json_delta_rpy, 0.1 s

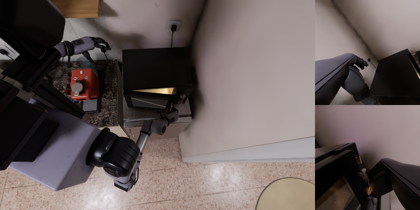R 437 -307 118, 64 36 -68, 49 -87 1, 0, tips 15 41 123, 21 51 124, 5 59 125, -11 54 122, -29 53 109. L 437 137 432, 36 -25 -90, -77 47 -44, 96, tips 15 12 123, 26 -105 124, 5 -106 125, -16 -106 122, -40 -102 103. Base. Camera 56 -312 1070, 36 10 -93, 39 -92 6

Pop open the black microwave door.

{"right": {"position": {"x": -20.7, "y": -2.0, "z": 0.0}, "rotation": {"roll": -0.3, "pitch": 0.7, "yaw": -0.6}}}
